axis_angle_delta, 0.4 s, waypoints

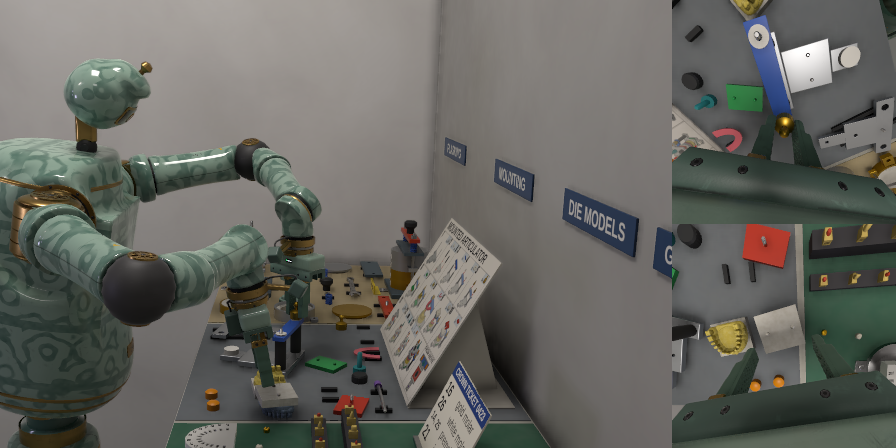R 418 -220 932, 20 3 -98, 15 -99 0, 73. L 479 48 954, 1 1 -100, -69 72 0, 23. Base. Camera 441 -1476 1426, 7 98 -19, 100 -7 3

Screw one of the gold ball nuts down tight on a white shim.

right position: 0.0 0.0 0.0
left position: 0.0 0.0 0.0; rotation: 0.00 0.01 -1.00 2.5; gripper: 1.3
base: 0.0 0.0 0.0
